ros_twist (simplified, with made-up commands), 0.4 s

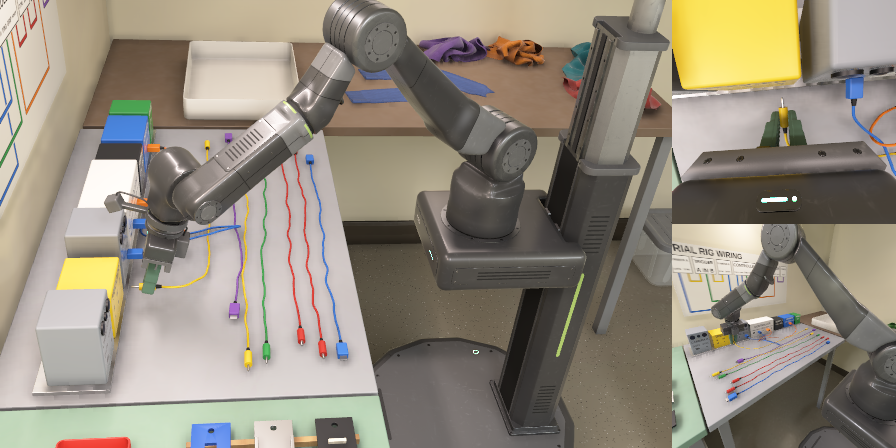R 716 211 850, 27 -1 -96, -1 -100 1, 12. Base. Camera 564 1259 1689, -13 -82 -56, -99 11 6

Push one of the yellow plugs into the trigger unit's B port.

twist: {linear: {x: 0.005, y: 0.000, z: -0.002}, angular: {x: 0.00, y: 0.00, z: 0.00}}
gripper: {position: 0.000}
cmd_vel: {linear: {x: 0.000, y: 0.000}, angular: {z: 0.000}}
